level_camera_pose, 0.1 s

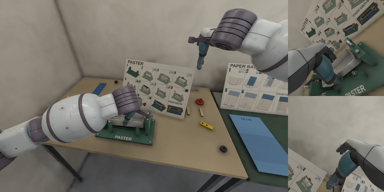R 272 204 580, 12 87 48, 20 -49 85, 119, tips 21 -14 152, 30 130 154, 6 130 155. L -87 482 426, -30 95 5, -17 0 -99, 53, tips 22 -17 153, 30 -91 154, 6 -90 154. Base. Head -7 39. Camera 1360, 0 63 78, 100 0 0
R568551395512587548520451585119t500500500i500500500m500500500 L478620356470595505483500401053t500500500i500500500m500500500 B500500500 E500500

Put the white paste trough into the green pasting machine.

L478622356470595505483500402038t501484498i500509498m500507498
